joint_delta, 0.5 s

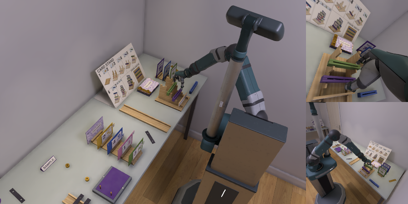R joints -58 39 103 1 0, 371 518 145, 0 0 -100, 54 84 0, 49, tips 16 3 125, 15 90 125, 7 44 75. Torso joints 686. Base. Camera -969 124 1279, 66 28 -69, 45 -89 7

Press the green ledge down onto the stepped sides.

R483511519474501500t499500500i500500500m500500500 B500500500
